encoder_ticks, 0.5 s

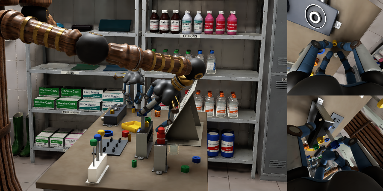R joints 16 78 -95 55 122 -105 -125, 654 -33 190, -70 22 -68, -66 15 73, 46, tips 0 -91 179, 23 3 182, 0 -26 113, -22 -1 181. L joints 96 70 -99 98 69 -84 -19, 489 674 70, 0 0 -100, -92 39 0, 28, tips 0 24 179, 24 0 179, 0 -24 178, -24 0 178. Torso joints 413. Base. Camera 872 -1638 601, -14 97 -21, 99 14 1
2236,2932,963,2674,3441,858,630,46,0,-91,179,23,3,182,0,-26,113,-22,-1,181,3144,2848,920,3160,2831,1092,1835,28,0,24,179,24,0,179,0,-24,178,-24,0,178,413,0,0,2048

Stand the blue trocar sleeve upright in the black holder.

2216,2907,937,2628,3433,878,589,46,0,-91,179,11,1,176,0,-25,114,-10,0,175,3144,2848,920,3160,2831,1091,1836,28,0,24,179,25,0,179,0,-24,179,-25,0,179,412,0,0,2048
